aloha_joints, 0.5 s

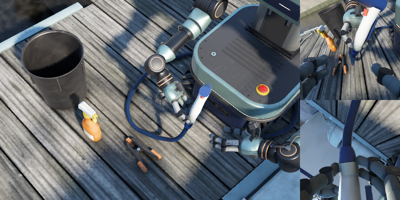R joints -4 -4 82 59 -79 134, 403 -6 201, 9 88 -47, -80 -22 -55, 26, tips 0 -24 145, 12 17 146, -12 19 145. L joints -8 18 94 -97 79 155, 408 131 270, 15 -89 -42, -92 3 -40, 72, tips 0 45 145, 12 -44 146, -12 -43 146. Torso joints 176. Camera 980 348 1388, -38 -37 -85, -71 71 1
[-0.133, 0.316, 1.641, -1.691, 1.371, 2.708, 0.57, 0.000, 0.045, 0.145, 0.012, -0.044, 0.146, -0.012, -0.043, 0.146, -0.064, -0.068, 1.435, 1.032, -1.384, 2.333, 0.20, 0.000, -0.024, 0.145, 0.012, 0.017, 0.146, -0.012, 0.019, 0.145, 0.176]

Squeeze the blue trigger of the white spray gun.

[-0.133, 0.317, 1.639, -1.687, 1.371, 2.706, 0.57, 0.000, 0.045, 0.145, 0.012, -0.043, 0.146, -0.012, -0.044, 0.146, -0.086, -0.072, 1.631, 0.859, -1.502, 1.821, 0.08, 0.000, 0.007, 0.130, 0.012, -0.013, 0.131, -0.012, 0.001, 0.138, 0.176]
